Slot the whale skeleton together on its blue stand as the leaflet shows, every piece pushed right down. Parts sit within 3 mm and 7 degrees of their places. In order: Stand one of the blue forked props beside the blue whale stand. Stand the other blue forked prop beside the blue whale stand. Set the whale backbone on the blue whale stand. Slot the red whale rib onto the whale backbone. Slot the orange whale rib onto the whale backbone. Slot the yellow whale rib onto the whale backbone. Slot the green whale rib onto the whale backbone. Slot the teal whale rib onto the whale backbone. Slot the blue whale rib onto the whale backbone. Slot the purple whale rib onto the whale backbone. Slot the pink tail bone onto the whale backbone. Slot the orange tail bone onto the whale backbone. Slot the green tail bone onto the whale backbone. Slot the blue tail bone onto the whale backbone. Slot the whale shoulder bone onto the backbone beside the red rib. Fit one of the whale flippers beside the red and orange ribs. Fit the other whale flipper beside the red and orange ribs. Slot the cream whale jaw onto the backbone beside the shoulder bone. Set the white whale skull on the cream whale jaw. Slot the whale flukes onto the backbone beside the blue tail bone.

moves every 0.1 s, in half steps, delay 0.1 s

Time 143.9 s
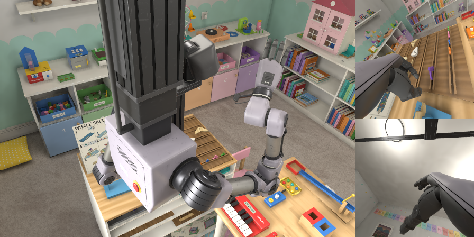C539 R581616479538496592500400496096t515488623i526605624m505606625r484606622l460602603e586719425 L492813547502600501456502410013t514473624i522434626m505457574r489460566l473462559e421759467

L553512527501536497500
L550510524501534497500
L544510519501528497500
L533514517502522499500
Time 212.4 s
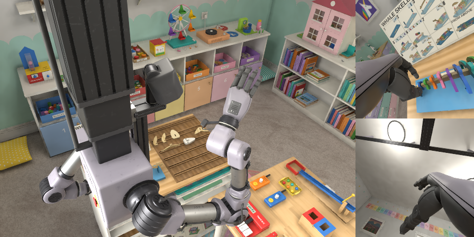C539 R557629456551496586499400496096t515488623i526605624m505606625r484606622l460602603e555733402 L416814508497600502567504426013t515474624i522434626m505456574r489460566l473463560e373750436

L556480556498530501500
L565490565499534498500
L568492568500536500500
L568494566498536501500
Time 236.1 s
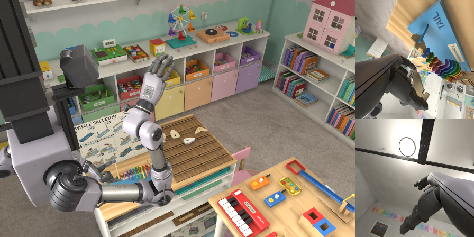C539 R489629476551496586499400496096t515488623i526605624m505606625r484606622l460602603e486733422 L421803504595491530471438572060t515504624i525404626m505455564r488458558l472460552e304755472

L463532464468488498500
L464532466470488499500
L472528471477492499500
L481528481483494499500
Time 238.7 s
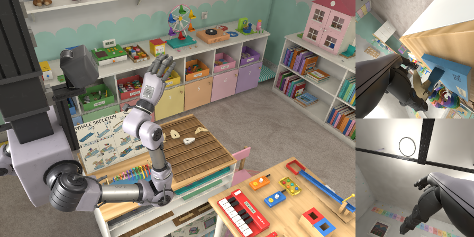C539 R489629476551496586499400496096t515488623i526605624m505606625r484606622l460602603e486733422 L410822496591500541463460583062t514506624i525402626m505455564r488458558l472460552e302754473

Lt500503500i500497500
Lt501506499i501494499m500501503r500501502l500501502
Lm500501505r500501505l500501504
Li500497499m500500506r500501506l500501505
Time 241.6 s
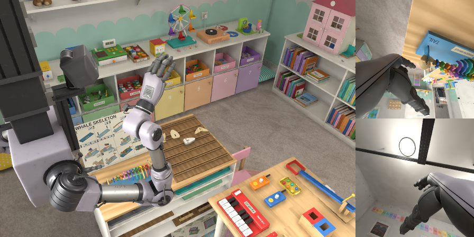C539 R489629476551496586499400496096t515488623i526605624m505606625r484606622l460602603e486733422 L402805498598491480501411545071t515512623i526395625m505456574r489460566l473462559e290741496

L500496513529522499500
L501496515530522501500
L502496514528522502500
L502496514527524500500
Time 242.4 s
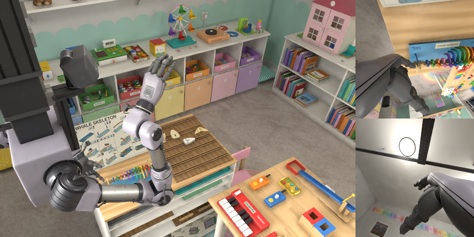C539 R489629476551496586499400496096t515488623i526605624m505606625r484606622l460602603e486733422 L402805502584508447510400501071t515512623i526395625m505456574r489460566l473462559e291742504

L503500516527524500500
L503500516528522502500
L505500515528522502500
L505498515527522500500
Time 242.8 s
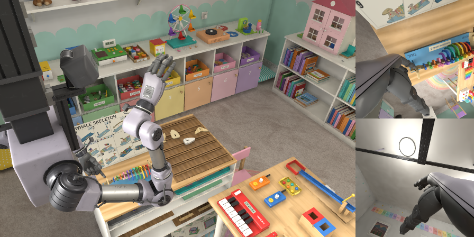C539 R489629476551496586499400496096t515488623i526605624m505606625r484606622l460602603e486733422 L402805506574521436508403477071t515512623i526395625m505456574r489460566l473462559e293744505

L506498517529524499500
L506500517530524501500
L505500515528522502500
L505498515528522502500
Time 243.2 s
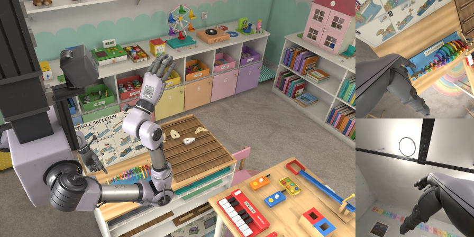C539 R489629476551496586499400496096t515488623i526605624m505606625r484606622l460602603e486733422 L403805509561536430502410456071t515512623i526395625m505456574r489460566l473462559e297749504

L506498517528524502500
L506498517527524500500
L506498517527524500500
L504498518528524502500
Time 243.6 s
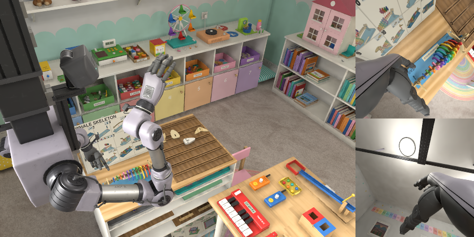C539 R489629476551496586499400496096t515488623i526605624m505606625r484606622l460602603e486733422 L404805513548551429493421439071t515512623i526395625m505456574r489460566l473462559e301754500

L506498517528524502500
L506498517528524502500
L506496517528524502500
L505496515528522502500
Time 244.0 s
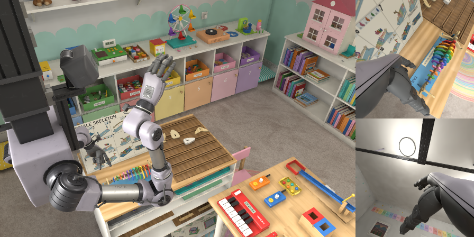C539 R489629476551496586499400496096t515488623i526605624m505606625r484606622l460602603e486733422 L404806517535566434480436426071t515512623i526395625m505456574r489460566l473462559e307760495

L504496518528524502500
L504496518528524502500
L504496518528524502500
L505496515528524502500
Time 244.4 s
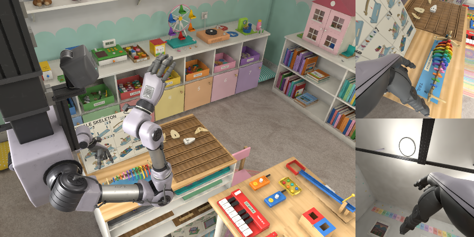C539 R489629476551496586499400496096t515488623i526605624m505606625r484606622l460602603e486733422 L405805521523580444467452419071t515512623i526395625m505456574r489460566l473462559e313764488

L505494515528524503500
L505492515528524503500
L505494515528524502500
L502494514528524502500
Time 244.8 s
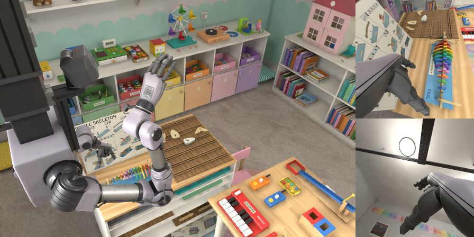C539 R489629476551496586499400496096t515488623i526605624m505606625r484606622l460602603e486733422 L405804525513590459452469418071t515512623i526395625m505456574r489460566l473462559e319768481

L502492514528524503500
L504492513528524503500
L504492513528524502500
L502492514526522502500
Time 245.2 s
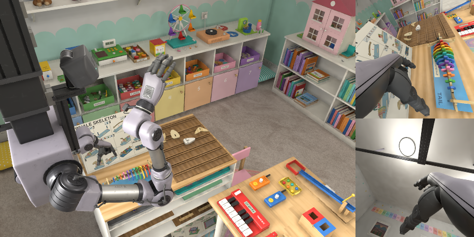C539 R489629476551496586499400496096t515488623i526605624m505606625r484606622l460602603e486733422 L406803529505597477438485423071t515512623i526395625m505456574r489460566l473462559e324769474

L502494512524522503500
L503494510521518501500
L501496508517514501500
L499498504511508501500
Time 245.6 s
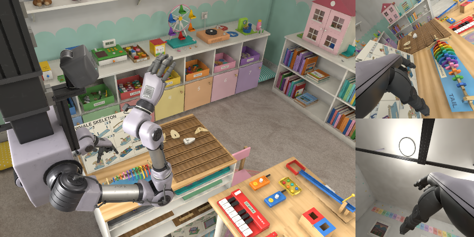C539 R489629476551496586499400496096t515488623i526605624m505606625r484606622l460602603e486733422 L406801532501600495426498433071t515512623i526395625m505456574r489460566l473462559e326769469

L499500503504504501500
hold
L500500500
hold
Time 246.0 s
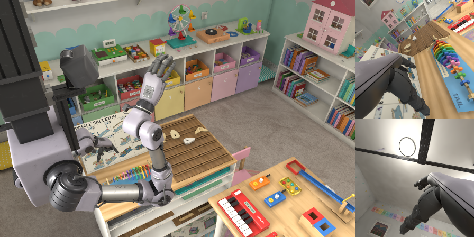C539 R489629476551496586499400496096t515488623i526605624m505606625r484606622l460602603e486733422 L406801533500600500423500436071t515512623i526395625m505456574r489460566l473462559e325769468

B499500499
B493496490
B481491474
B468485456
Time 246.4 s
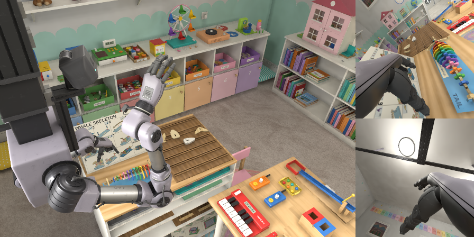C539 R489629472553496585499400496096t515488623i526605624m505606625r484606622l460602603e486733420 L407801532501600500422501437071t515512623i526395625m505456574r489460566l473462559e325769468

B458481443
B454479438
B456480441
B463483449
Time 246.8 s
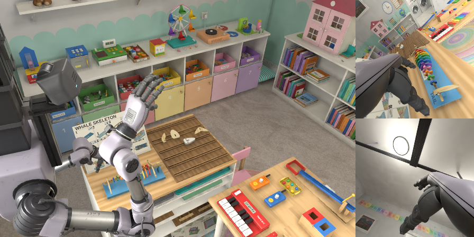C539 R481629437567497575499400497096t515488623i526605624m505606625r484606622l460602603e471732389 L410801509500600500413500451071t515512623i526395625m505456574r489460566l473462559e320769462

B474488464
B487494482
hold
hold
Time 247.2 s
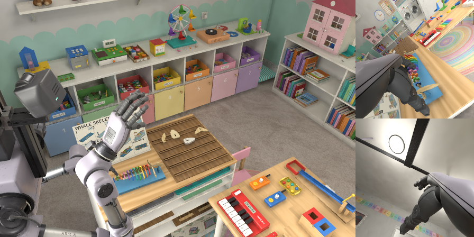C539 R474629419573497568498400497096t515488623i526605624m505606625r484606622l460602603e457732368 L410801497500600500409500460071t515512623i526395625m505456574r489460566l473462559e315769457

hold
hold
hold
hold
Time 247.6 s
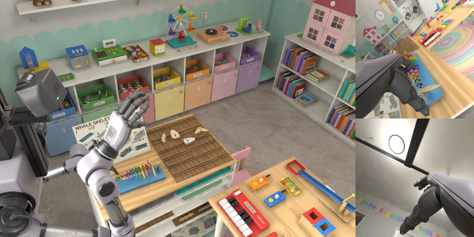C539 R475629420573496568498400497096t515488623i526605624m505606625r484606622l460602603e457733369 L411801498501600500409500459071t515512623i526395625m505456574r489460566l473462559e315769458

hold
Lm500500507
Li500499500m500495525
Lm500470545
Lm500448542
Lm500448524
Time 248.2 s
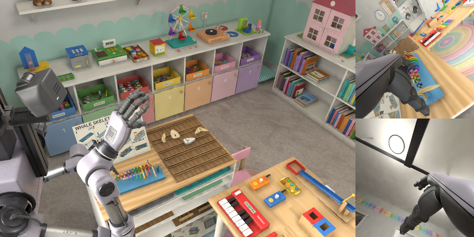C539 R475629419573496568498400497096t515488623i526605624m505606625r484606622l460602603e457733368 L411801498501600500409500459074t515512623i526396625m505451602r489460566l473462559e315769458

Lm500464506
Lm500483500
hold
L500502500t500498501i500502501m500503500
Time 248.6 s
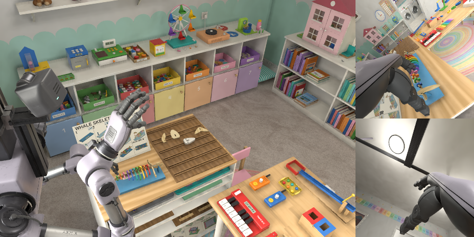C539 R475629419573496568498400497096t515488623i526605624m505606625r484606622l460602603e457733368 L411801498500600500409500459096t515512623i526396625m505396626r489460566l473462559e315769458

L499512503t500495501i499506500m500508499
L499524503t500491501i499509500m500511499
L497532503t500489501i499510500m500511500
L497536503t500489501i499509500m500511501
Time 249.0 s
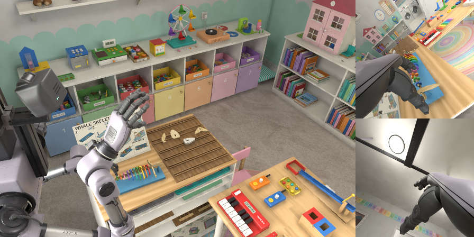C539 R475629419573496568498400497096t515488623i526605624m505606625r484606622l460602603e457733368 L411804498500600500409500459091t515508624i525403626m505402625r489460566l473462559e314768458

L499530503t500493499i499510500m500511500
L501520502t500496499i499511500m500511500
Lt500494499i499511500m500511500
Lt500491500i499511500m500511500
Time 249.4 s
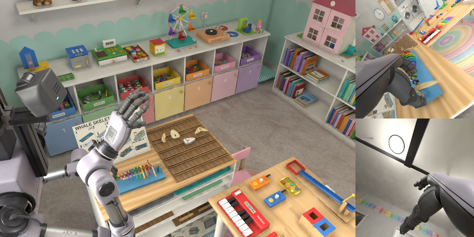C539 R475629419573496568498400497096t515488623i526605624m505606625r484606622l460602603e457733368 L410810499500600500409500459066t515496625i524415625m505416625r489460566l473462559e313768459

Lt500489500i499511500m500511500
L500500500t500489500i499511500m500511500
Lt500489500i499511500m500511500
Lt500490500i499506500m500505500
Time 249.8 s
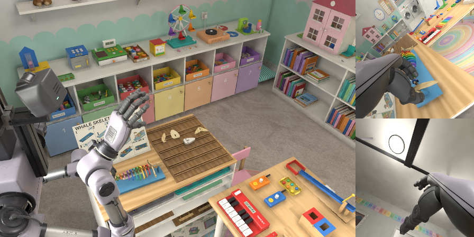C539 R475629419573496568498400497096t515488623i526605624m505606625r484606622l460602603e457733368 L410810499501600500409500459041t515485625i523429626m505430625r489460566l473462559e313768460

Lt500489500i500505500m500505500
Li500501500m500501500
Lt500497499i500505499m500505499l500500499
Lt500499500i500501500m500501500l500501500
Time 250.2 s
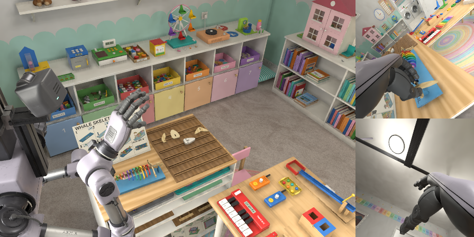C539 R475629419573496568498400497096t515488623i526605624m505606625r484606622l460602603e457733368 L410810499500600500409500459021t515473625i522437626m505437626r489460566l473462559e313768460

Lt500497500
Lt500496500i500501500m500501500l500500501
Lt500499500i500499500m500499500
L501504497503500501500t500499500i500501500m500501500
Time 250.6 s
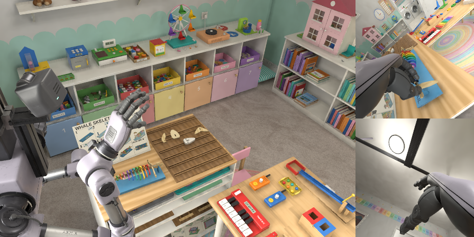C539 R475629419573496568498400497096t515488623i526605624m505606625r484606622l460602603e457733368 L410810499500600500409500459016t515470624i522438626m505438625r489460566l473463559e313768460

L503508495508498504500t500499500i500499500m500499500
L504514492509498503500
L503524495508500504500
L499530498
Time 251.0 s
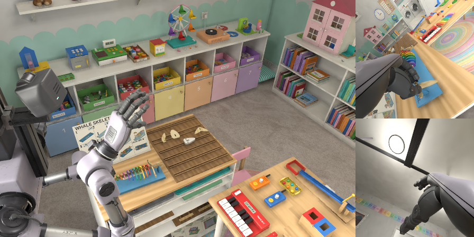C539 R475629419573496568498400497096t515488623i526605624m505606625r484606622l460602603e457733368 L411812498499600504409500459015t515468624i522438625m505438625r489460566l473462560e316768453

L500530500
L500524500
hold
hold
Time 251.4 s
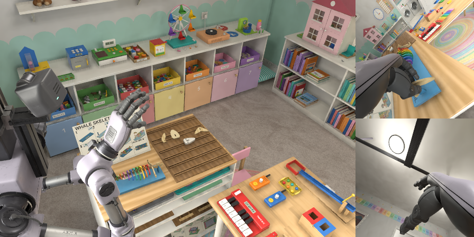C539 R475629419573496568498400497096t515488623i526605624m505606625r484606622l460602603e457733368 L411818498497600506409500459015t515468624i522438625m505438625r489460566l473462560e316768452

hold
Lt500497500i500504500m500503500
Lt500495500i500505500m500505500
Li499505500m500505500
Lt500496500i499506500m500505500
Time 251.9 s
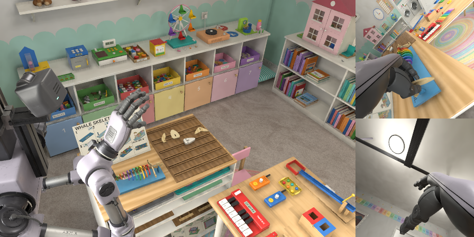C539 R475629419573496568498400497096t515488623i526605624m505606625r484606622l460602603e457733368 L411818498498600506409500459010t515466624i522441626m505440625r489460566l473462560e316768452

Lt500496500i499506500m500505500
Lt500496500i499506500m500505500
Lt500498499i500502499m500501499
Lt501493497i500504498m500502498r500500499l500500499
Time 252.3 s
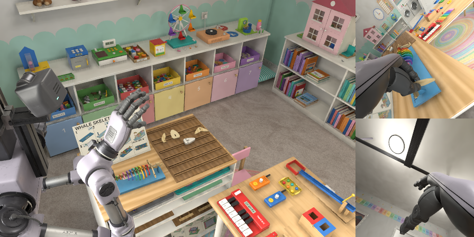C539 R475629419573496568498400497096t515488623i526605624m505606625r484606622l460602603e457733368 L411818498498600506409500459003t515463625i521445627m505445626r489460566l473462560e316768452

L498502501t501488496i500505497m500504497r500500497l500500497
Lt501488496i500506498
L499498503497500499500i499507497m500505497r500500497l500500497
L499496503492500496500r500500497l500500498
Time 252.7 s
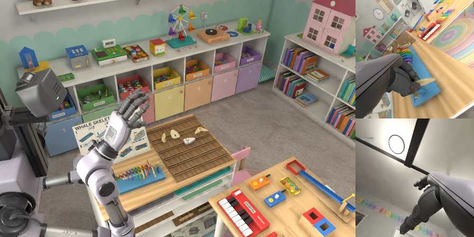C539 R475629419573496568498400497096t515488623i526605624m505606625r484606622l460602603e457733368 L411818498498600506409500459002t515462624i521445626m505445625r489460563l473462557e316768452

L499492503490498495500l500500498
L500486500m500505498r500500497l500500498
L502476499
L502466499r500499497l500499498
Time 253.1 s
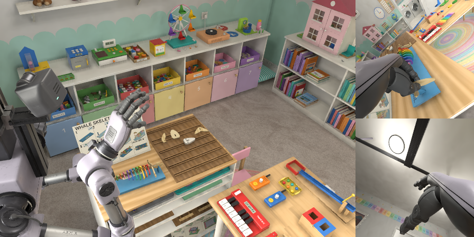C539 R475629420573496568498400497096t515488623i526605624m505606625r484606622l460602603e457733368 L411817498500600501409500458001t515462624i521446625m505445625r489460560l473462555e314768456

L509462501500506500500
L523462501501516502500
L539468502503526501500r500499499l500499498
L549478503503532501500
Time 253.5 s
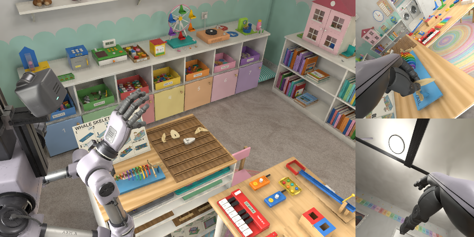C539 R475629419573496568498400497096t515488623i526605624m505606625r484606622l460602603e457733368 L413809498500600501407500463001t515462624i521446625m505445625r488459557l473462553e316769458

L551488502503536503500
L553492502503536501500
L556492503503536501500
L552494504501534502500
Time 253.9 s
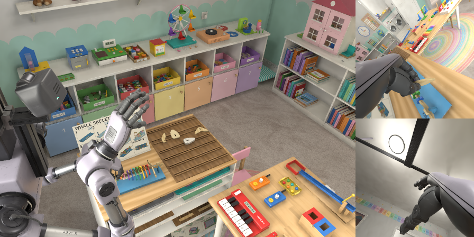C539 R475629419573496568498400497096t515488623i526605624m505606625r484606622l460602603e457733369 L424805498499600504401500489001t515462624i521446625m505445625r488458557l472461551e327774468

L551494507500536500500
L551494509500536500500
L549494509500536500500
L549496507500536500500
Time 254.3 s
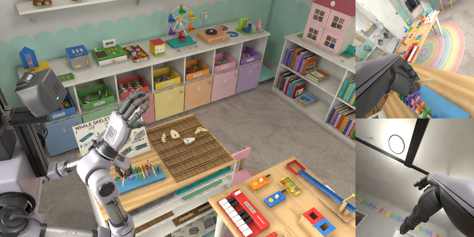C539 R475629419573496568498400497096t515488623i526605624m505606625r484606622l460602603e457733369 L434804500499600505401499513001t515462624i521446625m505445625r488458557l472461551e338776480

L547498510498536501500
L546498512497536499500
L545498515497536499500
L545500515497536499500
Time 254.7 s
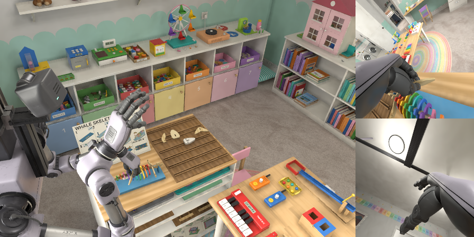C539 R475629419573496568498400497096t515488623i526605624m505606625r484606622l460602603e457733369 L446804502500600504409498542001t515462624i521446625m505445625r488458557l472461551e350776490

L543504516497534499500
L542504518497534499500
L542506520496536499500
L540510521496536499500
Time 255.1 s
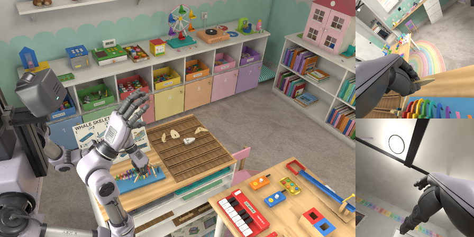C539 R475629419573496568498400497096t515488623i526605624m505606625r484606622l460602603e457733369 L456804505502600502424500565001t515462624i521446625m505445625r488458557l472461551e363773498

L537514524496534499500
L534520527496536499500
L532524527496534499500
L527528525496530499500
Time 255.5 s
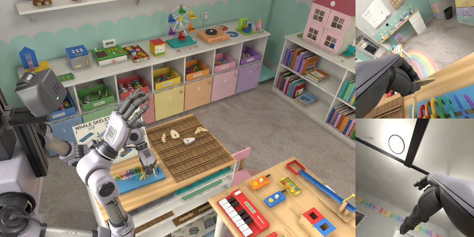C539 R475629419573496568498400497096t515488623i526605624m505606625r484606622l460602603e457733369 L464808510502600498445503583001t515462624i521446625m505445625r488458557l472461551e378768502

L516530518497522499500
L507530510500512500500
L501524504
L500510500
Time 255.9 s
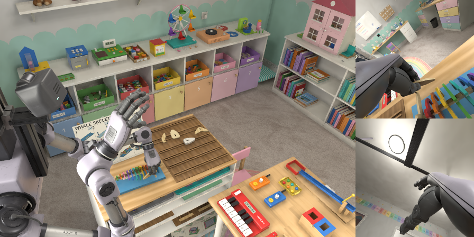C539 R475629419573496568498400497096t515488623i526605624m505606625r484606622l460602603e457733369 L468814514502600495460505591001t515462624i521446625m505445625r488458557l472461551e389763503

hold
L500500500
hold
L502502499
L503504501502498499500
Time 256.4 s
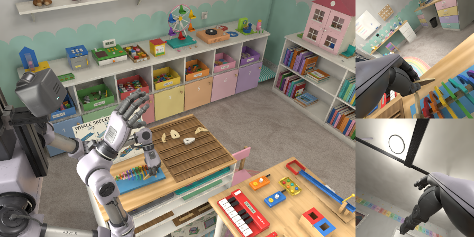C539 R475629419573496568498400497096t515488623i526605624m505606625r484606622l460602603e457733368 L468815514502600496460505591001t515462624i521446625m505445625r488458557l472461551e390763503

L504504501
L504504501503496501500
L503508503
L498516507
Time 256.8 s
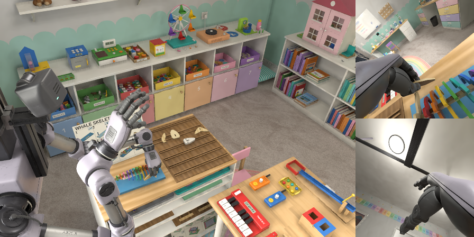C539 R475629419573496568498400497096t515488623i526605624m505606625r484606622l460602603e457733368 L469816515502600497458503591001t515462624i521446625m505445625r488458557l472461551e390763502

L496520508502500499500
L497520505
L500518500503500501500
L502514499508500504500
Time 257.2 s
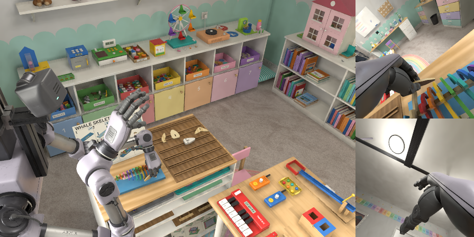C539 R475629419573496568498400497096t515488623i526605624m505606625r484606622l460602603e457733368 L468820516502600498458503591001t515462624i521446625m505445625r488458557l472461551e391763502

L501512497513500506500
L501508497514500506500
L500506500510500505500
L500508500
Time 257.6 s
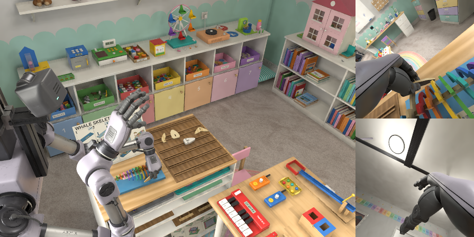C539 R475629419573496568498400497096t515488623i526605624m505606625r484606622l460602603e457733368 L469823516498600506458494590001t515462624i521446625m505445625r488458557l472461551e393764499

L500508500
L499510503502500499500
L499508503
hold
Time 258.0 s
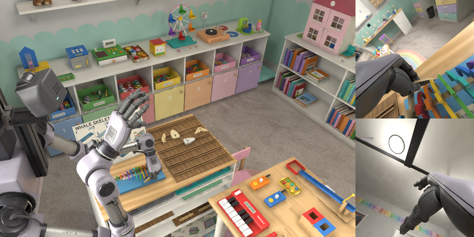C539 R475629419573496568498400497096t515488623i526605624m505606625r484606622l460602603e457733368 L468825516497600508458492590001t515462624i521446625m505445625r488458557l472461551e393764498

hold
hold
hold
hold
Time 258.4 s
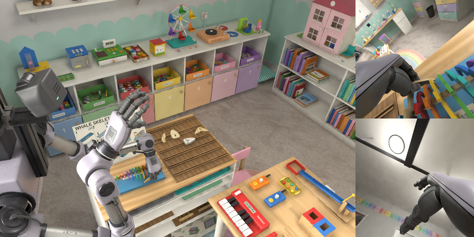C539 R475629419573496568498400497096t515488623i526605624m505606625r484606622l460602603e457733368 L468825516497600508458491590001t515462624i521446625m505445625r488458557l472461551e393764498

L499502503
hold
hold
hold
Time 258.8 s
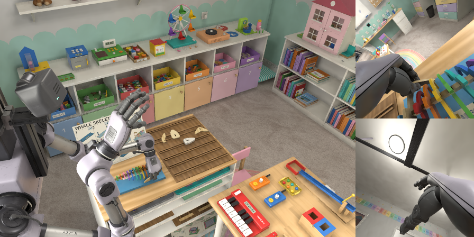C539 R475629419573496568498400497096t515488623i526605624m505606625r484606622l460602603e457733368 L468825516497600508458492590001t515462624i521446625m505445625r488458557l472461551e393764498

Lt502489497r500499499l500499500
Lt501495498i500503499m500502499
Lt500501500i500499500m500501500r500501500l500501500
Lm500499500r500501501l500501500
Lt500501500
Lt500501500i500499500m500499500
Lt500502500i500499500m500499500
Lt500505500i501494500m500495500r500500501l500500501
